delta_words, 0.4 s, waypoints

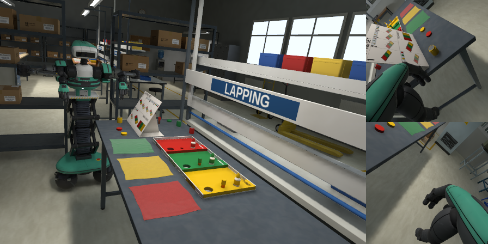R -885 498 1985, 1 100 1, 45 0 -89, 50, tips 14 14 124, 24 79 126, 6 79 126, -10 40 66, -21 39 59. L -519 478 2276, 0 100 1, -37 -1 93, 54, tips 15 -12 125, 24 -81 126, 6 -81 125, -10 -40 66, -21 -39 60. Base. Camera 1491, 3 27 96, 99 -11 0

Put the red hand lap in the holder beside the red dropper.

R right 3 up 1 away 2 tipleft 1 close 1t500500500i500500500m500500500r500500499l501500500 L right 3 down 1 away 2 tipaway 0 open 1t500501500i500500500m500500500r500499500l500500500 B506585474
